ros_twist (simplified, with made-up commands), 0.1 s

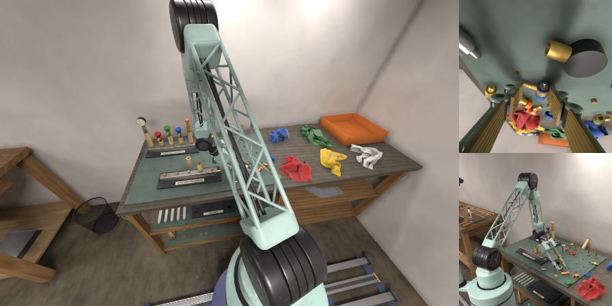R 448 -410 42, -43 -57 -70, 80 -60 0, 53. Base. Head -45 41. Camera 39 150 766, 53 -53 -66, -71 -70 0

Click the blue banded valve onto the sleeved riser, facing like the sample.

twist: {linear: {x: 0.001, y: 0.006, z: 0.080}, angular: {x: 0.05, y: -0.06, z: 0.01}}
gripper: {position: 0.044}
cmd_vel: {linear: {x: 0.000, y: 0.000}, angular: {z: 0.00}}
head: {pan: 0.00, tilt: 0.00}
